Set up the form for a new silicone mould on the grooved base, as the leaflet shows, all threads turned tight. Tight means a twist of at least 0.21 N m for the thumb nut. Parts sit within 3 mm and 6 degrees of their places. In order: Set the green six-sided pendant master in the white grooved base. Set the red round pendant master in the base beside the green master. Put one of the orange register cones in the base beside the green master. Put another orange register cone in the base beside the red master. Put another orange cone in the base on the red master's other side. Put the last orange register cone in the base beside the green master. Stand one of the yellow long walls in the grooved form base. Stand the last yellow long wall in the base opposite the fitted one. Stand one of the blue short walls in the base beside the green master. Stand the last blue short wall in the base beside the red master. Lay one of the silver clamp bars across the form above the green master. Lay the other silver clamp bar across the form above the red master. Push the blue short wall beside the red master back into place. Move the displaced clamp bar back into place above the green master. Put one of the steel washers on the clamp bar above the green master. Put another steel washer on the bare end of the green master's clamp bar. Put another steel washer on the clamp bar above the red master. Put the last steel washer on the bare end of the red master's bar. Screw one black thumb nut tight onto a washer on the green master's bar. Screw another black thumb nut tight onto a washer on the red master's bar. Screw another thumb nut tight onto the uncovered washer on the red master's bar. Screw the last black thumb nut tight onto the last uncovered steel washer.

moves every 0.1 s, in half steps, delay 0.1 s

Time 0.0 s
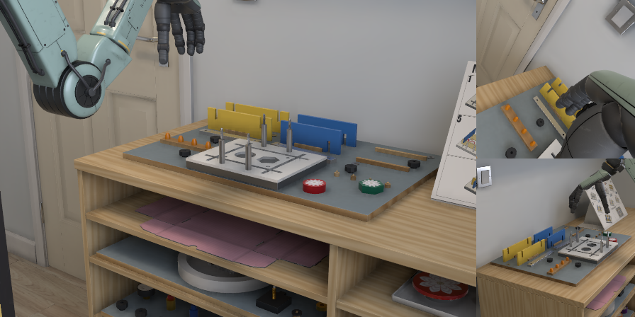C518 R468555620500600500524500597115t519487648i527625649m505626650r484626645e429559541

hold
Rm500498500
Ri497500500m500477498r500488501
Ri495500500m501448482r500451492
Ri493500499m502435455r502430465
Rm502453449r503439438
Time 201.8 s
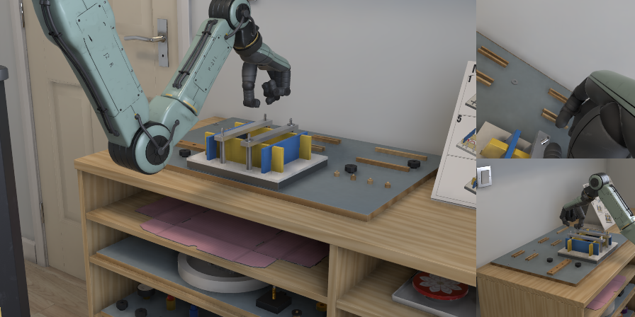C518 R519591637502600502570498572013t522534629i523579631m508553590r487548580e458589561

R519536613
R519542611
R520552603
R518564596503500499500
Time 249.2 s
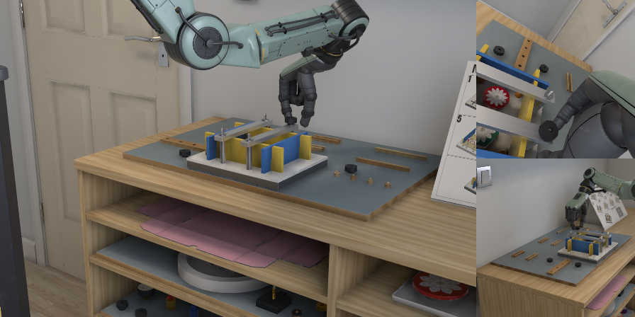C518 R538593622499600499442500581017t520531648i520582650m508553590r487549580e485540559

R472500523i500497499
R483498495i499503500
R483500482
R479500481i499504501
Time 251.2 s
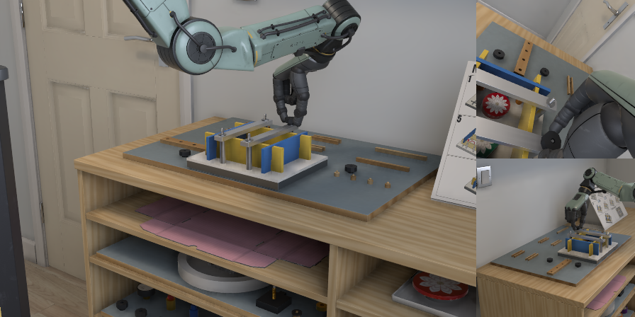C518 R533593622499600500442500581013t520532649i521576651m508553590r487549580e481543558

Rt502526491i504475490
Rt502525492m500500496r500500496
R500498500500508500500t502525492i505474491m500500496r500500497
R500498500500522500500m500500496r500500497
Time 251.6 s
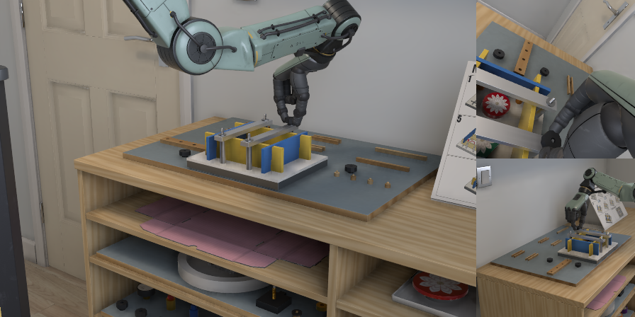C518 R533593622499600499443500582009t520535648i521574650m508552585r487549575e481543557

R500498500501532498500i504475491m500500496r500500497
R500500500501534498500
R500500500500534500500t504526492m500500496r500501497
R502500501500536500500
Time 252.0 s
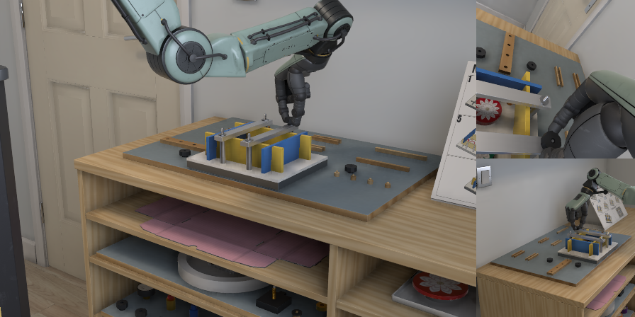C518 R533593622500600500463500593009t517535648i521574650m508552580r487549572e475548553

R504500501500536500500t507526492m500500497r500501497
R504498499501534498500m500501498r500501498
R503500499501534498500
R502500501500536500500m500501498r500502499
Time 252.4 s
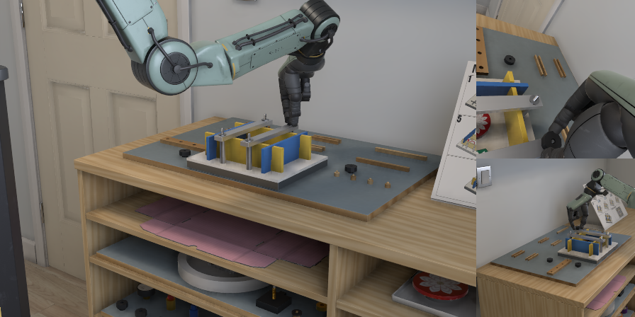C518 R533593622499600500490500599009t518535648i521574650m508553577r487550568e468552550

R503500499498536499500
R503500499499534497500
R503500499501528498500
R503500499500518500500t508526492i504476491
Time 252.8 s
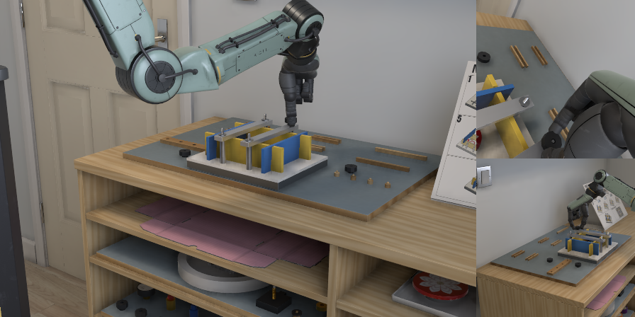C518 R533593622499600500516500599009t517535648i521574650m508554575r487552568e462555548

R503500499500508500500
Rt510526491
hold
hold
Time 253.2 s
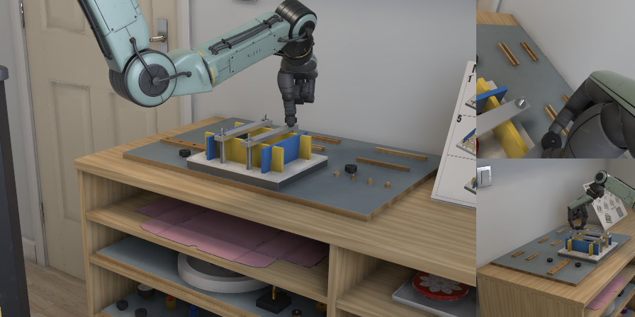C518 R533593622499600500521500598009t517535648i521574650m508554575r487552568e461555547

R503500499498516499500
R503500499498532499500
R501500498500538500500
R501500498501538498500
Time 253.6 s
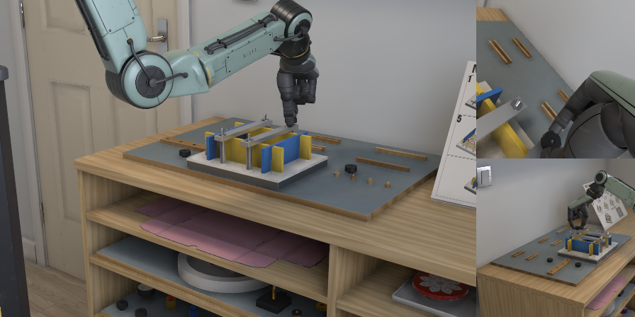C518 R533593622499600500536501593009t518535648i521574650m508554575r487552568e457557546

R500500500499536497500
R501500498498536499500
R501500498500538500500t511526491i504477491
R501500498500536500500
